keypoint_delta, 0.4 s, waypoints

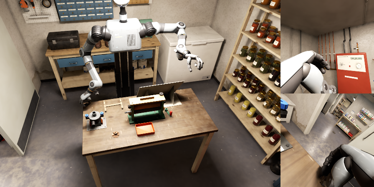R -492 1221 1217, -3 100 -3, -91 -4 -42, 25, tips 17 24 123, 25 66 125, 6 65 124, -13 42 57. L 397 738 1101, 5 58 -81, -72 58 37, 45, tips 17 -16 123, 26 -77 125, 6 -77 125, -13 -40 67. Base. Camera 1288, 1 66 75, 100 -1 0

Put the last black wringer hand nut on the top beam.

R518490495484500496513501503t502517496i499492498m500492497r500501499 L500500500497503502503498498t500500500m500500500r500500500 B500500500
